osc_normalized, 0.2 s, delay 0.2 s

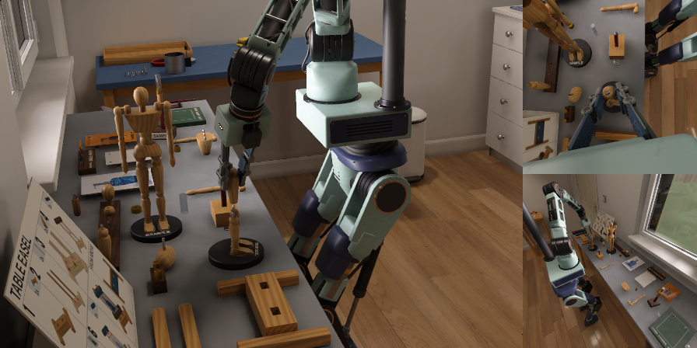R 357 345 177, 12 -41 -90, -96 -27 -1, 27. Base. Camera 561 1679 723, -18 -91 -37, -98 21 -5

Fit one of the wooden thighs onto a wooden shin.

[-0.001, 0.000, -0.021, 0.000, 0.000, 0.000, 0.72, 0.000, 0.000, 0.000]
